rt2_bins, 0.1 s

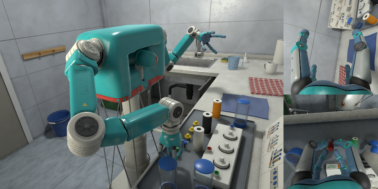R 350 -206 44, 1 1 -100, 73 68 1, 23, tips 0 -18 123, 18 0 123, 0 18 123, -18 0 123. L 299 501 361, 82 -52 -23, -56 -72 -41, 126, tips 0 73 123, 73 0 123, 0 -73 123, -73 0 123. Base. Camera 603 -714 566, -54 74 -40, 82 56 -7

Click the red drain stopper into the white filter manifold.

0 128 128 128 128 128 128 226 128 130 128 125 128 128 128 127 128 131 128 128 128 128 128 128 128 128 0 128 128 128 128 128 128 128 128 128 128 128 128 128 128 128
